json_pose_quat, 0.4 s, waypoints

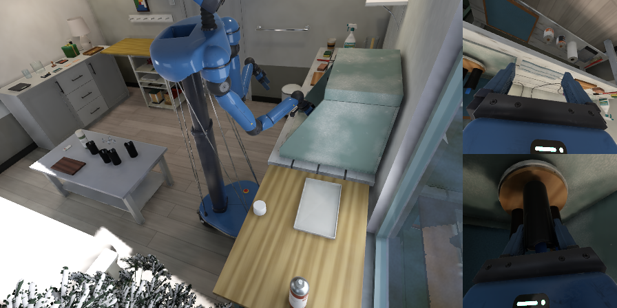R 577 117 1023, 51 22 -83, -39 92 0, 55. L 288 541 1050, 57 0 -82, 0 100 0, 94. Base. Camera 318 -1286 1993, -16 73 -66, 99 11 -12
{"right": {"position": [0.577, 0.117, 1.023], "rotation": [0.286, -0.192, 0.937, 0.060], "gripper": 0.055}, "left": {"position": [0.288, 0.541, 1.050], "rotation": [0.296, 0.000, 0.955, -0.001], "gripper": 0.094}, "base": [0.000, 0.000, 0.000]}

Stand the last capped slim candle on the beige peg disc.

{"right": {"position": [0.577, 0.118, 1.006], "gripper": 0.044}}
